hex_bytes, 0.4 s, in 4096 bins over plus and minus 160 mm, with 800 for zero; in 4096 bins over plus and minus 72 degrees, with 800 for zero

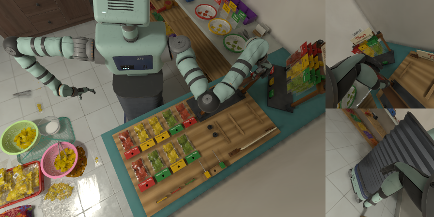R -498 1038 554, 0 100 -1, 82 1 57, 81, tips 13 -10 103, 18 89 104, 3 90 105. L 506 652 472, 5 98 -18, -97 1 -24, 34, tips 13 -16 105, 18 -63 105, 4 -63 105. Base. Camera 1749, 4 91 41, 100 -4 0

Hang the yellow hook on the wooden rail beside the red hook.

800800800800800800000800800800800800800800800800A4E90F9027C57E29DD926800800800800800800800800800800800800
